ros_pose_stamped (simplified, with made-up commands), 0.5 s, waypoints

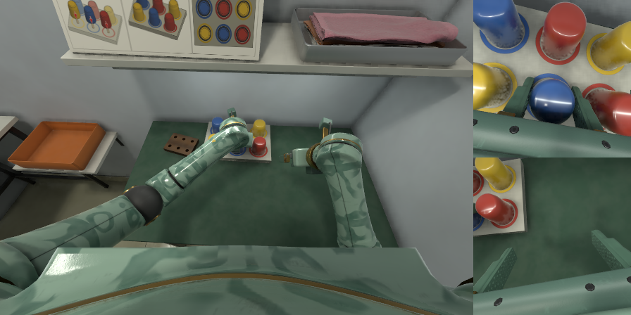R 414 -207 130, 50 1 -86, 4 -100 1, 110. L 535 -3 54, 51 -5 -86, -9 -100 0, 52. Base. Head 0 58. Camera 120 0 605, 53 0 -85, 0 -100 0
right_pose: {position: {x: 0.4137, y: -0.2070, z: 0.1295}, orientation: {x: 0.965, y: 0.022, z: 0.260, w: 0.001}}
right_gripper: {position: 0.1100}
left_pose: {position: {x: 0.5345, y: -0.0026, z: 0.0545}, orientation: {x: 0.963, y: -0.046, z: 0.264, w: 0.012}}
left_gripper: {position: 0.0523}
base: {forward: 0.0000, left: 0.0000, turn_left: 0.000}
head: {pan: 0.001, tilt: 1.012}

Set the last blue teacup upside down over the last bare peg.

right_pose: {position: {x: 0.4137, y: -0.2069, z: 0.1296}, orientation: {x: 0.965, y: 0.022, z: 0.260, w: 0.001}}
left_pose: {position: {x: 0.5339, y: -0.0026, z: 0.0540}, orientation: {x: 0.963, y: -0.046, z: 0.264, w: 0.012}}
left_gripper: {position: 0.0703}
